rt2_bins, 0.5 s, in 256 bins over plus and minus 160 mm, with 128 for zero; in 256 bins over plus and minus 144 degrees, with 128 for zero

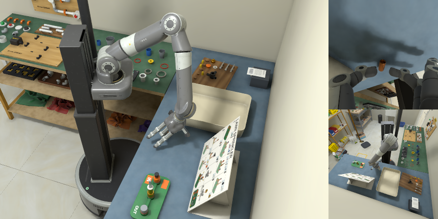R 368 -180 34, -27 25 -93, -79 -60 7, 28, tips 0 -27 158, 30 117 163, 0 24 160, -30 123 159. Base. Camera 337 -1371 1413, 0 70 -71, 100 -1 0

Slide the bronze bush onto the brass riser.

0 125 131 105 128 128 128 208 128 128 128 128 130 126 128 128 128 128 128 128 128 128 128
